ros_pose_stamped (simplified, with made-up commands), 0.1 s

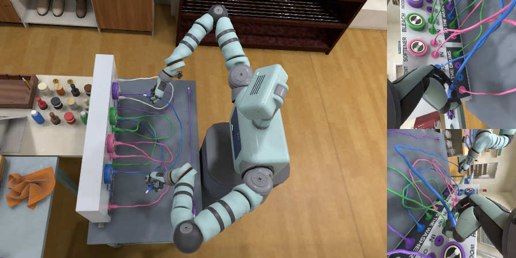R 443 -229 246, 61 -6 -79, 9 100 -1, 5, tips 14 27 90, 15 50 92, 5 38 52. L 434 171 163, 40 49 -77, -78 63 0, 5, tips 15 -26 90, 16 -50 91, 6 -38 52. Base. Camera 413 462 1382, -13 -42 -90, -99 4 12
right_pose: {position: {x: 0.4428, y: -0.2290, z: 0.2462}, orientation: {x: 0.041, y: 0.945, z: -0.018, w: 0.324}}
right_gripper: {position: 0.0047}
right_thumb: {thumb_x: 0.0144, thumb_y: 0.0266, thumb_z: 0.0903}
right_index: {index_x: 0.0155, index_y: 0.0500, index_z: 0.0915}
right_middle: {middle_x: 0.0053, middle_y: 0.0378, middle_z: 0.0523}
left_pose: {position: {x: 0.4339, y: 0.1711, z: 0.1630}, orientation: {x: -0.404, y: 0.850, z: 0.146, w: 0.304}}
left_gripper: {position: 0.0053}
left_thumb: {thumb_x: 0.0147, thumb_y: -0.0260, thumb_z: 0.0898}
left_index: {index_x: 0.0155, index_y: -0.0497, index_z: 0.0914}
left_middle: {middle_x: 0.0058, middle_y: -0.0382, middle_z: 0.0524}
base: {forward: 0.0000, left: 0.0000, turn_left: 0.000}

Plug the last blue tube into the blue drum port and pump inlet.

right_pose: {position: {x: 0.4489, y: -0.1751, z: 0.2445}, orientation: {x: 0.021, y: 0.947, z: -0.010, w: 0.320}}
right_gripper: {position: 0.0000}
right_thumb: {thumb_x: 0.0146, thumb_y: 0.0320, thumb_z: 0.0882}
right_index: {index_x: 0.0158, index_y: 0.0440, index_z: 0.0884}
right_middle: {middle_x: 0.0053, middle_y: 0.0378, middle_z: 0.0519}
left_pose: {position: {x: 0.4472, y: 0.1739, z: 0.1716}, orientation: {x: -0.359, y: 0.870, z: 0.130, w: 0.311}}
left_gripper: {position: 0.0000}
left_thumb: {thumb_x: 0.0148, thumb_y: -0.0308, thumb_z: 0.0880}
left_index: {index_x: 0.0163, index_y: -0.0448, index_z: 0.0893}
left_middle: {middle_x: 0.0058, middle_y: -0.0382, middle_z: 0.0523}
base: {forward: 0.0000, left: -0.0001, turn_left: 0.000}
